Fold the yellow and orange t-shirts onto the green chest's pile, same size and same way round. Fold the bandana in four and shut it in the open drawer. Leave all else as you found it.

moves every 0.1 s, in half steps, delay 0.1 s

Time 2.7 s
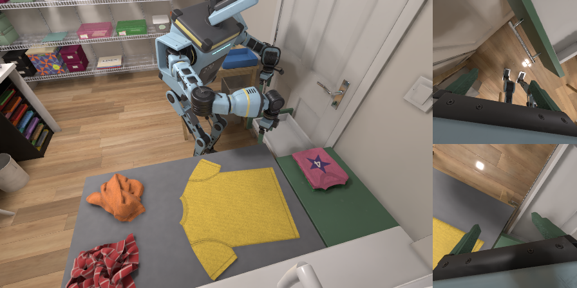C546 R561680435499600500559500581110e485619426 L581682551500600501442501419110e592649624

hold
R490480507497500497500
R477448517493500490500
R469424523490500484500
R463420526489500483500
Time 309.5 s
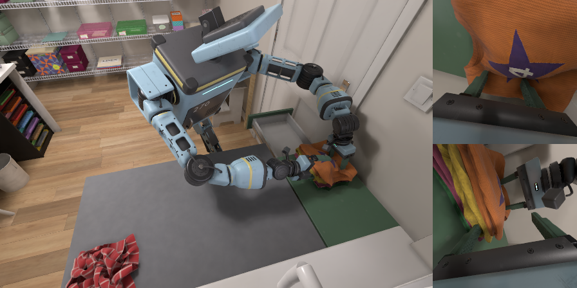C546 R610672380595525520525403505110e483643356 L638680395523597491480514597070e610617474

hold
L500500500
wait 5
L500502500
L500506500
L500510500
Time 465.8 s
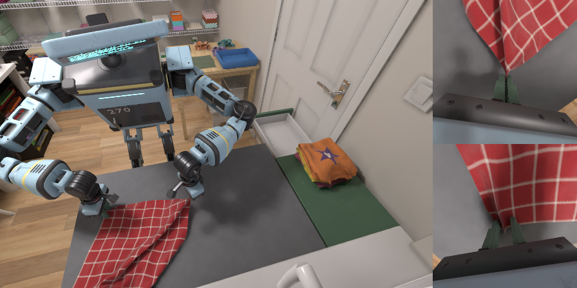C546 R388698342500600501509501400023e313631358 L477684351501600500442500582003e525626410

hold
R497508500501500501494
hold
hold
R499506501
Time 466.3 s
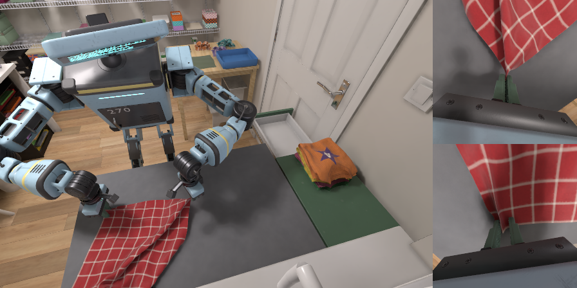C546 R388698342500600501509501400018e313631358 L477684351501600500442500582003e525626410

R499508501500500500495
hold
hold
hold
R499506501501500501495
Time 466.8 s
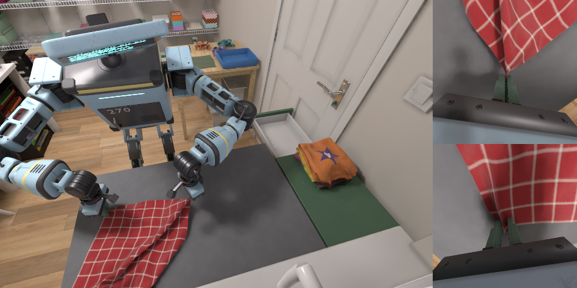C546 R388698342500600501509501400014e313631358 L477684351501600500442500582003e525626410

hold
R499508499
hold
R499508499500500500497
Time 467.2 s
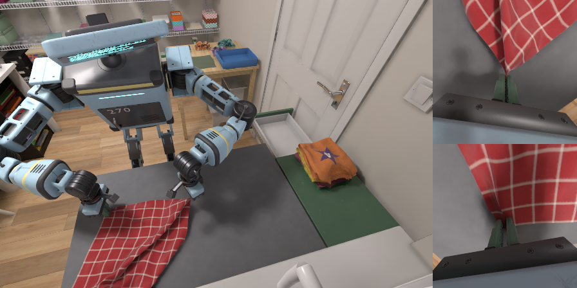C546 R388698342500600501509501400009e313631358 L477684351501600500442500582003e525626410

hold
R499506499499500501503
hold
R499508499500500500495
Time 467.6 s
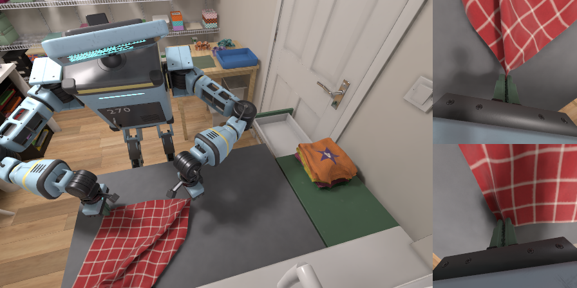C546 R388698342499600501509501400004e313631358 L477684351501600500442500582003e525626410

hold
hold
R499506499
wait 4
R497478486494498500500 L494484517497510497500e509484506
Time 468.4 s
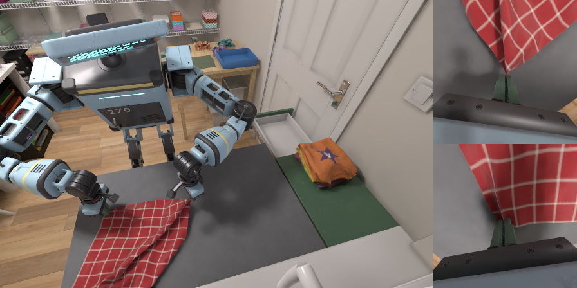C546 R388698342500600501509501400002e313631358 L477684351501600500442500582003e525626410

R496448473490494499500 L490468530496518493500
R496430470487492499500 L492454523493520490500
R497430472487494499500 L497450508493516490500
R500430472489494497500 L500444497493512490500
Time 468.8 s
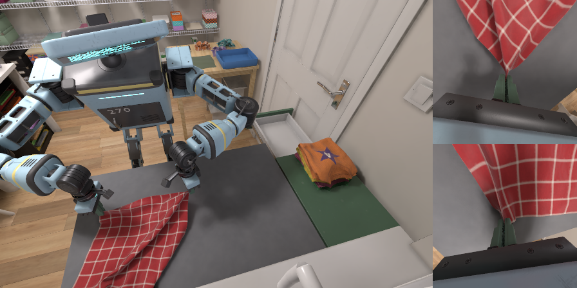C546 R387685336501600492513492401002e311625357 L475675355507600495454508588003e527621411

R498430470490494499500 L500442492493512490500
R498430470489494500500 L497438489493512490500
R498432470489494500500 L496434487493510490500
R500430472487494499500 L497432486491510492500
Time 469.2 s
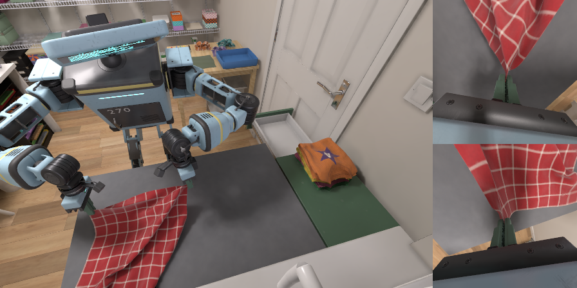C546 R387672331502599485517485403002e310619356 L475664354512599489461515591003e527616409

R500432472489496497500 L496432484491510492500e490460487
R500430475490498499500 L496432482491510492500
R498430476490498499500 L497430477491508494500
R498436479490498499500 L500432475491508494500
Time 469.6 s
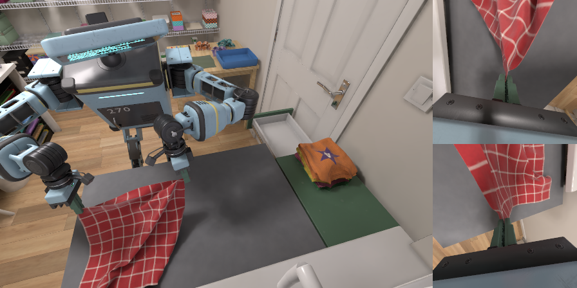C546 R387657325504597478520478405002e310612356 L474649350517597482469523592003e525608407

R498436479490500499500 L501430470491508494500
R498436479492500497500 L503432469491508494500e489458492
R498436479492500497500e499466501 L504432467491508494500e489442494
R498438479490500499500 L505432466491508494500e486446497
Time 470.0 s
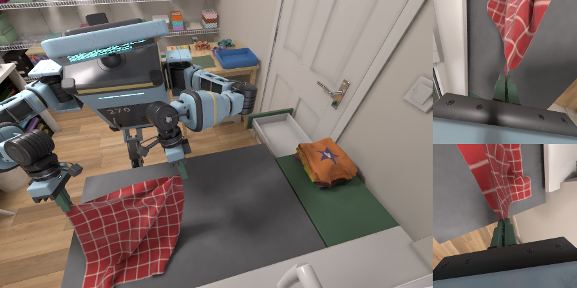C546 R387643320506596472520471406002e310606356 L475634344520595475475529592003e522601404

R500436477490500499500 L503430466491508494500e482456493
R503438475493500499500 L503436466493506496500
R501436473493500499500 L504436465493502499500
R504430470490500499500 L505428463490500499500
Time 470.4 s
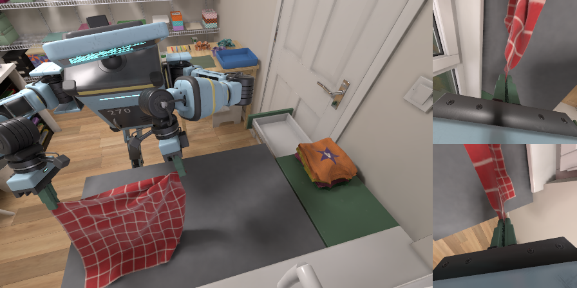C546 R387629315507594466519465408002e311600356 L475619336521593469481535592003e519591403

R506438472492500500500 L507436465492500497500
R508438469493500499500 L508436463493500499500
R508438466493500499500 L510436459493500499500
R507438465493500499500 L510436459493500499500e472462492
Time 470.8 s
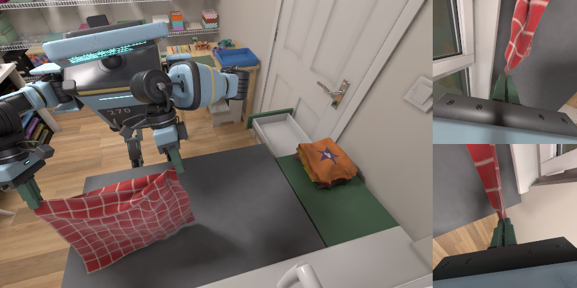C546 R388615309508592461519460410002e315593356 L477605328522591464481540590003e514585401

R507442467493500499500 L510442462493500499500
R506462480 L507464476
hold
L501498499499500499500
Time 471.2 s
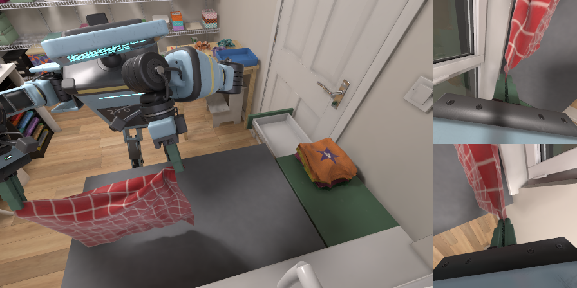C546 R390606303509590458519457412002e320587356 L479595322523589461481543588003e508579399

hold
L499500501
hold
hold
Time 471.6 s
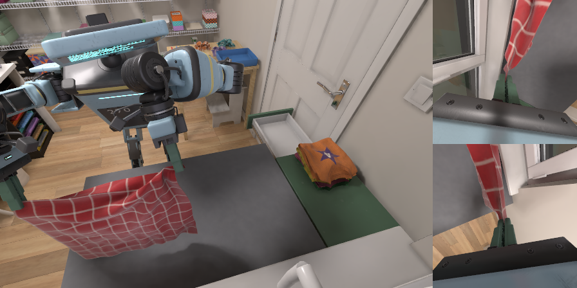C546 R390606303509590458519457412002e320587356 L479595322523589461481544588003e508578399

hold
hold
hold
hold
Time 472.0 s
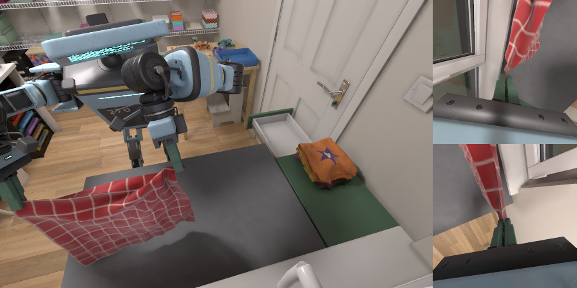C546 R390606303509590458519457412002e320587356 L479595322523589461481544588003e508579399

hold
hold
hold
hold
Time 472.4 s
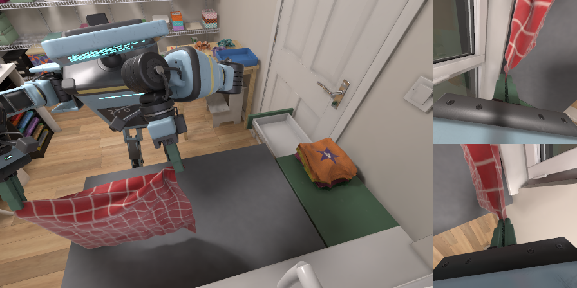C546 R390606303509590458519457412002e320587356 L479595322523589461481544588003e508579399

hold
hold
hold
hold
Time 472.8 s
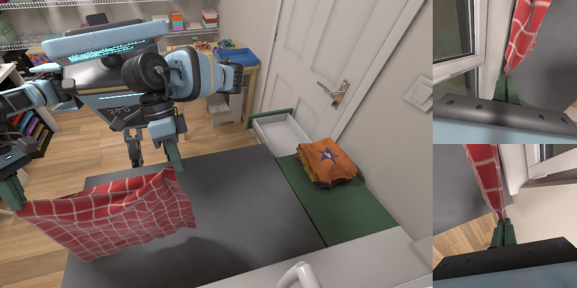C546 R390606303509590458519457412002e320587356 L479595322523589461481544588003e508579399

hold
hold
hold
hold
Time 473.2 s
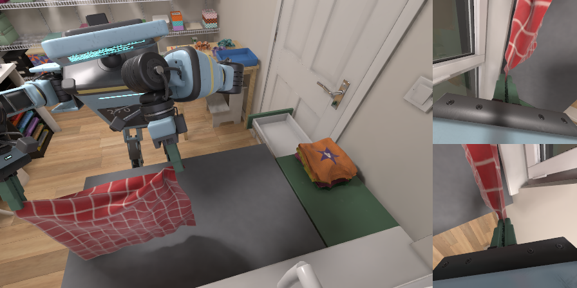C546 R390606303509590458519457412002e320587356 L479595322523589461481544588003e508579399

hold
hold
hold
hold
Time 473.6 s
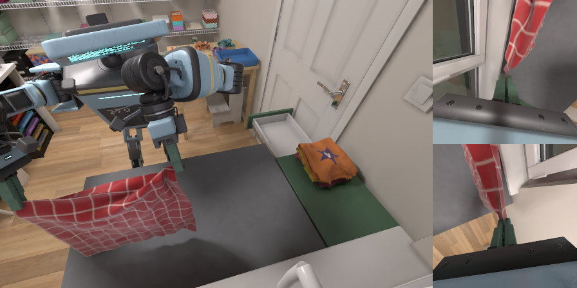C546 R390606303509590458519457412002e320587356 L479595322523589461481544588003e508579399

hold
hold
hold
hold
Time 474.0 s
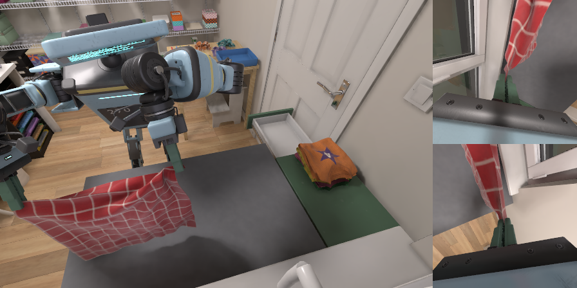C546 R390606303509590458519457412002e320587356 L479595322523589461481544588003e508579399

hold
hold
hold
hold
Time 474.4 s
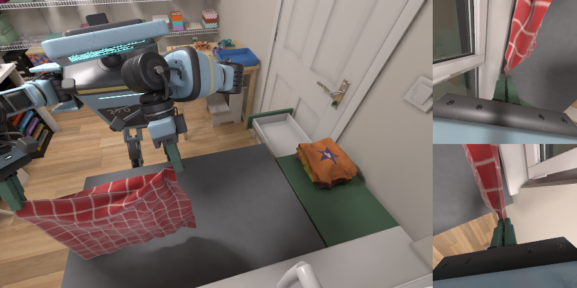C546 R390606303509590458519457412002e320587356 L479595322523589461481544588003e508579399

hold
hold
hold
R500516506501500499500 L497518506503500500500
R499532513503500500500 L494538514506500500500
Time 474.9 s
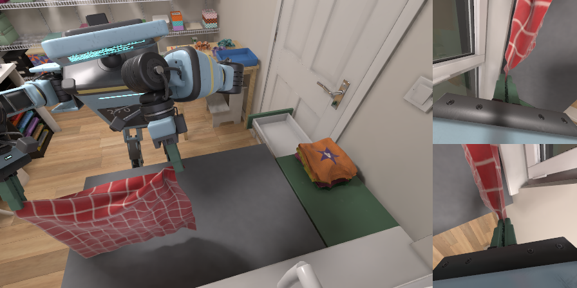C546 R390606303509590458519457412002e320587356 L479595322523589461481544588003e508579399

R496538521506500500500 L494544523506500500500
R494534528507500501500 L493536530506500500500e518504513
R495532534507500501500 L492532537507500501500e520498517
R493532535507500501500 L493530538507500501500e520500517
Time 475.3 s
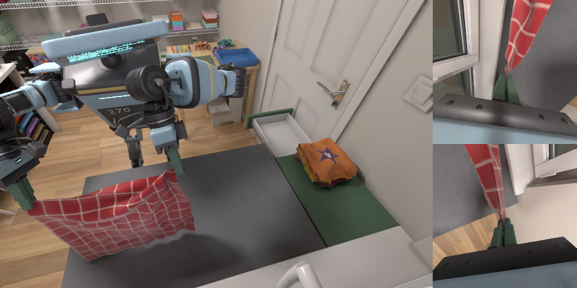C546 R389613307509592461519460410002e317590356 L477604326523591464481540590003e511581400

R492534534507500501500 L493534538508500503500e518508513
R492534534508500503500 L495534537508500503500
R492534534508500503500 L492534537508500503500
R493532535507500501500 L493534535507500501500e516504513
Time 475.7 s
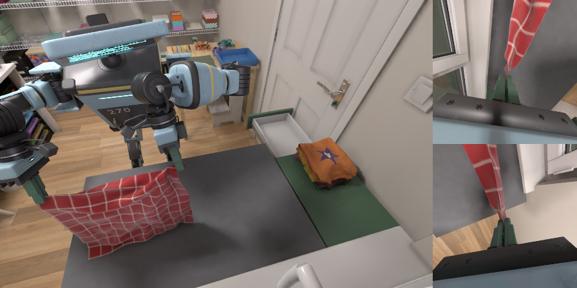C546 R387620315507594466519465408002e314594356 L476610335522593469481535592003e515583403

R493534535507500501500 L493534535507500501500e514492517
R493534535508500503500 L493532538507500501500e513494515
R495534534510500501500 L493534538510500501500
R493534533510500501500 L495534534510500501500
